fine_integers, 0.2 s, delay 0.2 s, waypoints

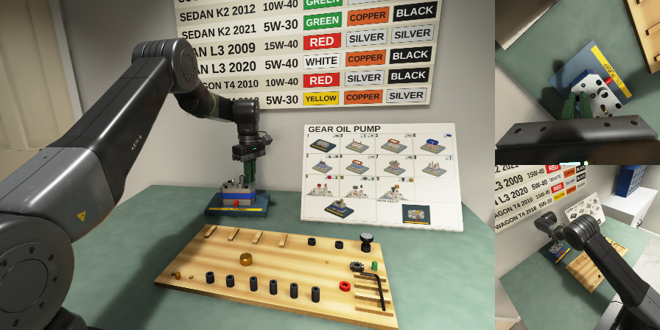R 788 -82 96, 0 1 -100, -86 51 0, 8. Base. Camera -94 -308 410, 93 25 -28, 24 -97 -5
78783,-8188,9556,-15454,27267,124,761,0,0,0

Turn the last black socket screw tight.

79024,-8414,9450,-21025,23393,58,1461,8,-2,1
